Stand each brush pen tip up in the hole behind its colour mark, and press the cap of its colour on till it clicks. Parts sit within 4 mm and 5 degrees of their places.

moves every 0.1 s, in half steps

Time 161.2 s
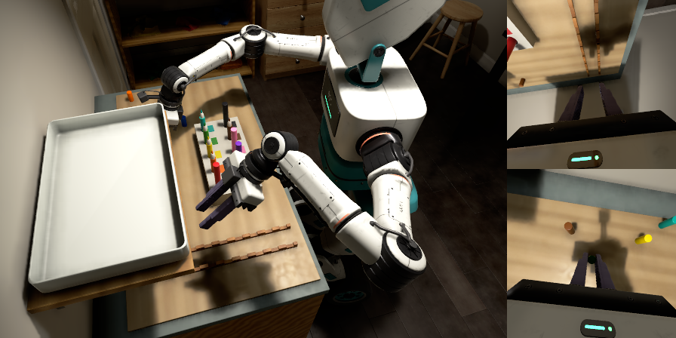C550 R421723462467594491474500597018e499660518 L468684366434573482526500403039e560647321

R526432498
R546426500
R562428498
R572432497
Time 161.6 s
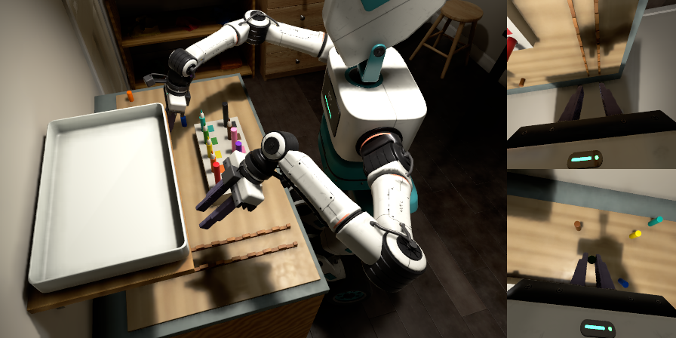C550 R430708461466594491474500597018e501650524 L468684366434573482526500403039e560647321

R578436497
R580438497
R580442497
R578448497
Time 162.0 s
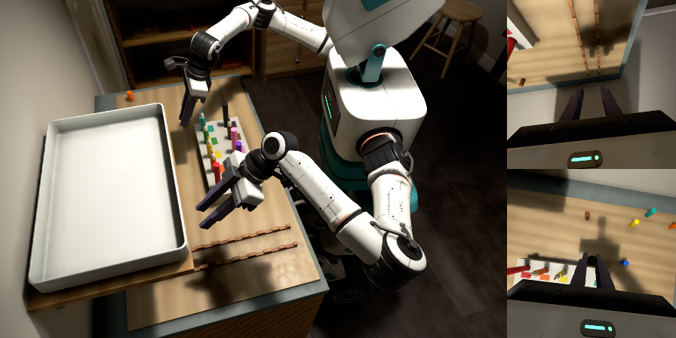C550 R447694460466594491474500597018e506641532 L468684366434573482526500403039e560647321

R572458497
R558476497
R540494496
R520502498
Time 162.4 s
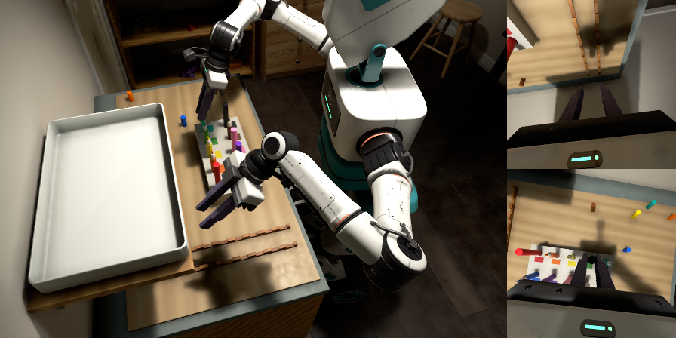C550 R460688459467594491474500597018e509637535 L468684366434573482526500403039e560647321

hold
hold
R500500500
R500502500
R500516500
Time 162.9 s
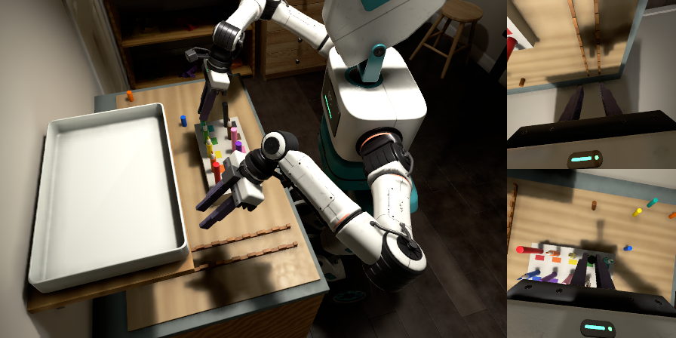C550 R460688459467594491474500597018e509637535 L468684366434573482526500403039e560647321

R500530500
R500538500
R500536500
R500532500
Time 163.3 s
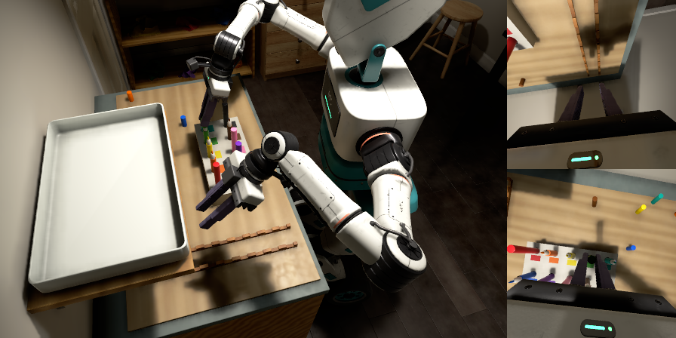C550 R461696459467594491474500597018e507640536 L468684366434573482526500403039e560647321

R500526500
R500522500
R500520500
R500526502
